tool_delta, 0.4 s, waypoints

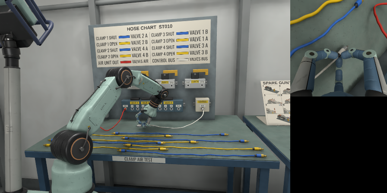R -40 434 1233, -50 86 7, -31 -25 92, 8, tips 0 -11 132, 13 8 130, -8 6 132. Base. Camera 463, -1 19 98, 100 4 0

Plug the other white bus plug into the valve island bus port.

R505503478500500500492t500502498i499500500m505496497 B500500500
